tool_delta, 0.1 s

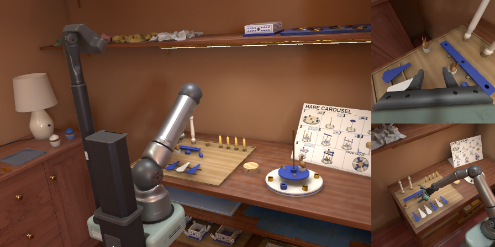R -167 728 1836, -36 71 61, 87 1 49, 48. Camera 1594, -3 32 95, 100 10 0

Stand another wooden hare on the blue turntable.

R528486532500501499500
